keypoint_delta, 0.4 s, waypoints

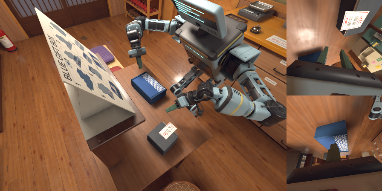R -23 659 761, 21 81 -55, 84 13 52, 0. L 145 667 418, -66 75 0, -64 -57 -52, 38. Base. Camera 784, 0 79 61, 100 1 0

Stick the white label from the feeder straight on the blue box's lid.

R440504539539478489539472489 L541506499510460405495490400 B500500500
